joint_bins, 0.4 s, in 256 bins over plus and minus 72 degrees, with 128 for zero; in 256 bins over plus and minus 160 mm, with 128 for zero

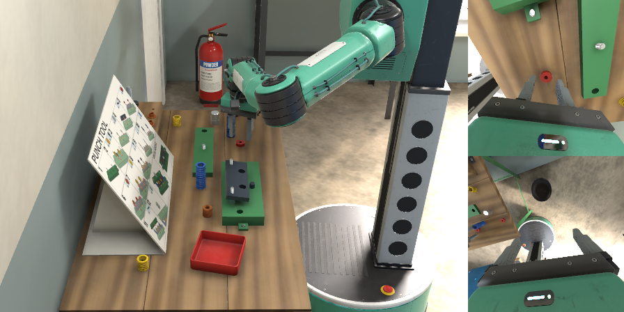R joints 113 55 -92 118 -71 98 -115, 477 -242 336, 0 0 -100, 0 -100 0, 110. L joints 78 52 -101 125 72 -78 147, 435 210 41, -1 0 -100, 95 -31 -1, 44. Torso joints 652. Base. Camera 346 1792 962, 6 -84 -53, -100 -8 2

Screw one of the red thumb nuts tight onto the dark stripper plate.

128 128 128 128 128 128 128 255 128 128 128 128 128 128 128 101 128 128 128 128
